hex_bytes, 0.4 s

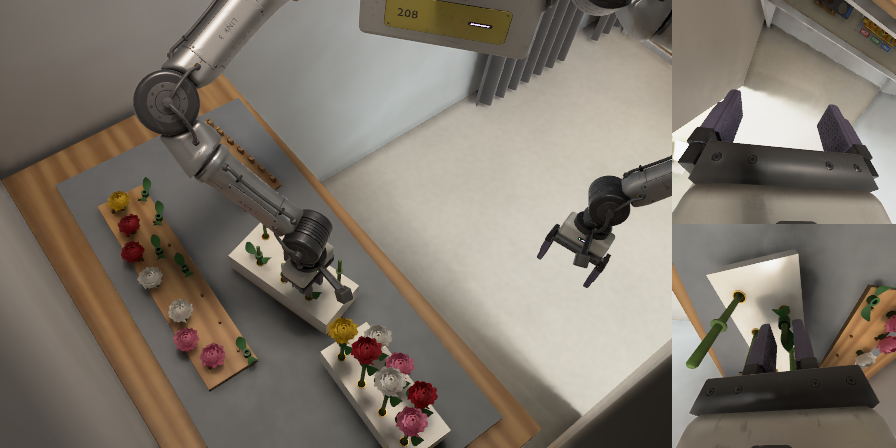R -30 1170 607, 0 100 0, -61 0 -80, 23. L 494 1174 655, -21 94 -27, -79 0 61, 94. Base. Camera 2131, 2 84 54, 100 -2 0

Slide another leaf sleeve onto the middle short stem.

5628EC6097F580B8C6C0D800800800800800800000800800800
